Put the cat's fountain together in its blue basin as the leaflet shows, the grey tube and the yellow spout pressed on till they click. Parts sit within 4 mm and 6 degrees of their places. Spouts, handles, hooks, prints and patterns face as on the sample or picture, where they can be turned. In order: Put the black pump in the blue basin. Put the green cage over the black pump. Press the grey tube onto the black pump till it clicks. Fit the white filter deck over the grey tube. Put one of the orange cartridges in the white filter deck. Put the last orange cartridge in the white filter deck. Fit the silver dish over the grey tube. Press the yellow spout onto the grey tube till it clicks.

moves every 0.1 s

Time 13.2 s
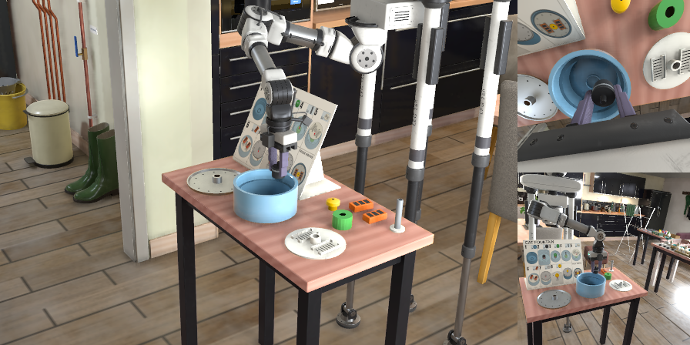C524 R514711713502600500558499418036e499625796

R466528514
R480542508
R493542503500500501500
R499532500
R501517500
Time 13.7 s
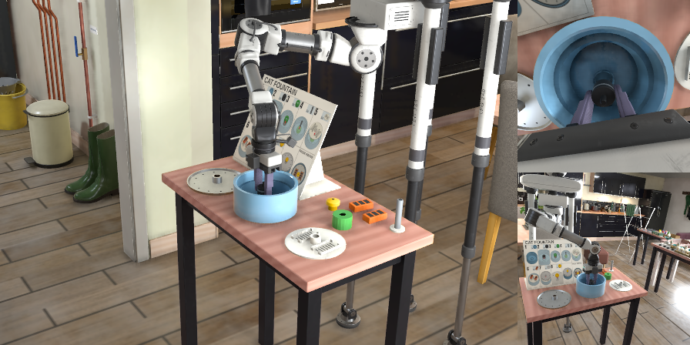C524 R507730716501600501558500418036e496635799

R500505500
hold
R500499500
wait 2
R501502500
R502504500
R503505500
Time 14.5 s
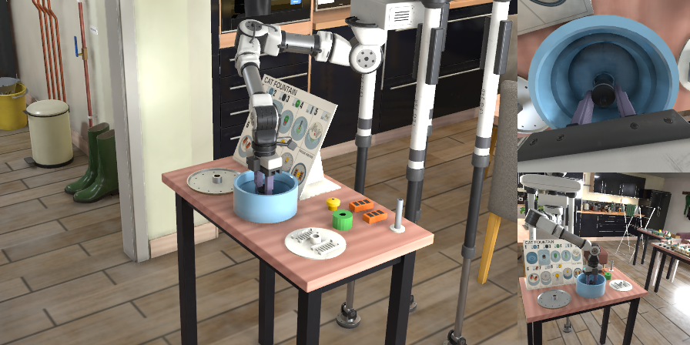C524 R507731716501600500558500418036e496636798

R503505501500500499500
R502505501
R501506501
R500509500
R500511500
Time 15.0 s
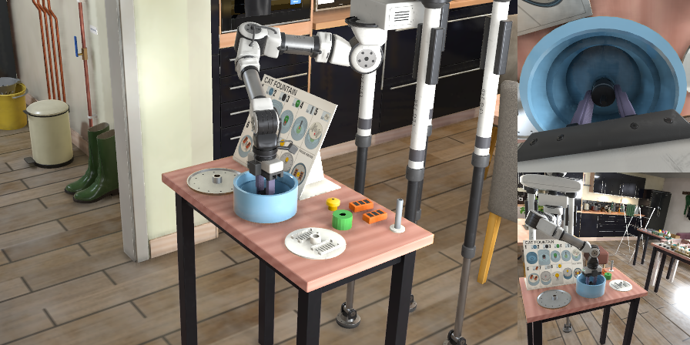C524 R508734716502600500558499418036e496639798

R500509500
R500505499
hold
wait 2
R500501500500500500518
hold
